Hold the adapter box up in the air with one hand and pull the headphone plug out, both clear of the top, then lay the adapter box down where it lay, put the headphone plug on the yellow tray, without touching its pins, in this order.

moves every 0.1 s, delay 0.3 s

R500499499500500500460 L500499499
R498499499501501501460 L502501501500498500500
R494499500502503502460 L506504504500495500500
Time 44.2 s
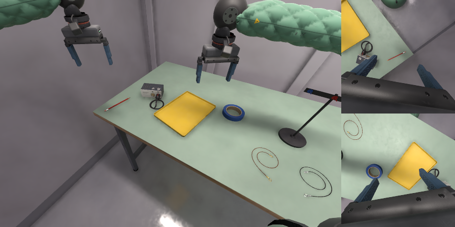C544 R543575372500600500401500489110e661536331 L426565384500600500401500489110e332528302

R488499501504506504460 L511509509499491499500
R482500503506509506466 L515514515499487499500
R478501504508511508500 L519518519499485499500
R475500504509513509500 L522520521499483499500
R475499504509513509500 L522520521499482499500
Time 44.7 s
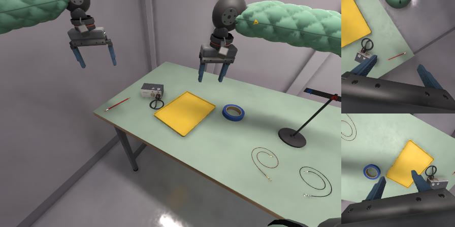C544 R538576373495600506400495497051e660537332 L430569388501600499403501476110e335529307

R474499504509513509500e491501509 L522520521499482498500e521506526
R474499504509513510500 L522520521499482498500e522506525
R475499504509512510500 L521519521500482499500
R475499504509512509500 L521521521500482499500
R476499505508513509500 L521521521499482498500
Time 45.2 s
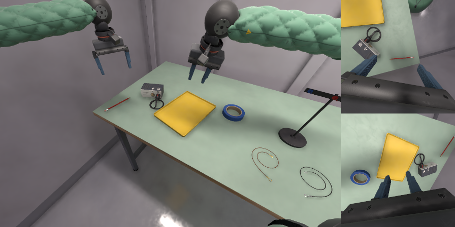C544 R524576375482595524405477519042e656537335 L442580400504600496416502446110e345532318

R476499504509513509500 L522521522499482498500
R475499504509513509500 L522521522499482498500
R476498504509513509500 L521521521500482499500e525510522
R476498504509513509500 L521522521500482499500e526511522
R476499504509513509500 L522523521499482498500e527515522
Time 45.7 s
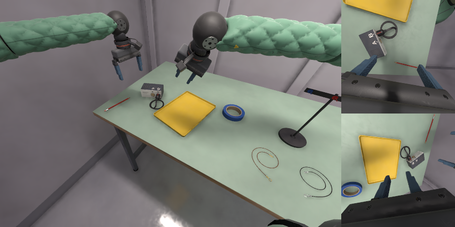C544 R511577378475586544417457536042e649539342 L454593413508600496440502420110e356537330

R476499504509512509500 L521524521499482498500e527517521
R477499504509512509500 L521524521499483499500e528515520
R479498504508512508500 L520524520499483499500
R482499502507510506500e478505516 L516520516500486499500
R487498501505507505500 L511513511501490499500
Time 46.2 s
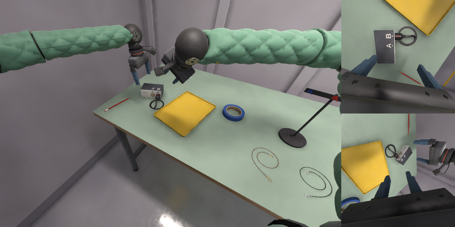C544 R498577381474573564436438545042e637541351 L466606425511599497470500405110e368542339

R493498499503503503500 L506506505501495499500
R497498498
hold
L500498499500500500500
hold
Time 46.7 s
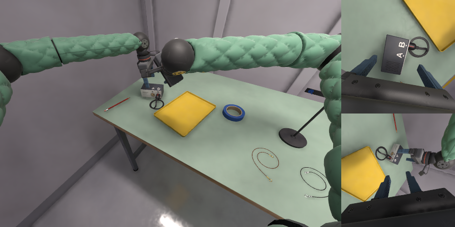C544 R492577382476566571446430547042e630542356 L471613431513599498485500401110e374545343

hold
hold
R499498498 L499497498
hold
hold
hold
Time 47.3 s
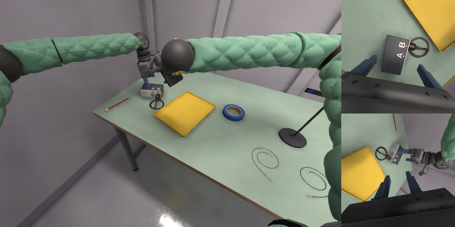C544 R492576382476566571446430547042e630542356 L471613431513599498485500401110e374545343

L500504501
L501511503
L501519504
L501525504
L500530503e510519506
